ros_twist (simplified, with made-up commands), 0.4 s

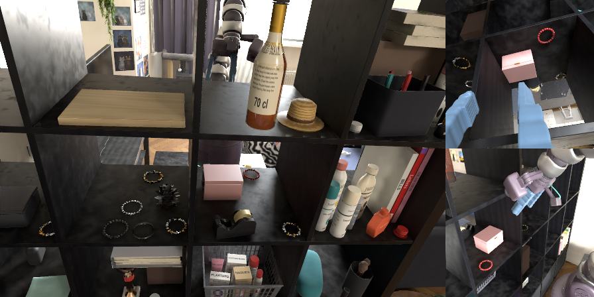R 252 239 296, 44 38 -81, -65 76 0, 69. Camera 1086 867 660, -69 -52 -51, -64 76 9

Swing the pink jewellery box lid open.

twist: {linear: {x: 0.000, y: -0.002, z: -0.090}, angular: {x: 0.00, y: 0.00, z: 0.00}}
gripper: {position: 0.069}
